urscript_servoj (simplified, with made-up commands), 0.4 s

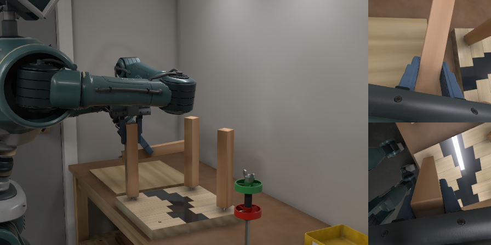R joints 84 10 -83 105 -94 97 14, 353 35 213, 1 0 -100, 99 -16 1, 34. L joints 29 51 -41 122 -139 70 37, 474 194 132, 55 -24 -80, -28 -95 9, 34. Torso joints 438. Base. Camera -154 -1319 549, 44 88 -20, 89 -45 0
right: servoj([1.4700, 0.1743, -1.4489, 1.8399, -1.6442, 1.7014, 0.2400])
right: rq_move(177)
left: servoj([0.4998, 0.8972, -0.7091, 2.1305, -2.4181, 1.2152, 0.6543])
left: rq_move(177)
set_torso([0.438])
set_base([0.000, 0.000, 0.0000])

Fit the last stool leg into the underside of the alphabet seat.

right: servoj([1.4494, 0.1728, -1.4356, 1.8412, -1.6595, 1.7159, 1.0549])
right: rq_move(255)
left: servoj([0.4692, 1.0504, -0.6311, 2.1503, -2.1181, 0.9563, 0.3550])
left: rq_move(255)
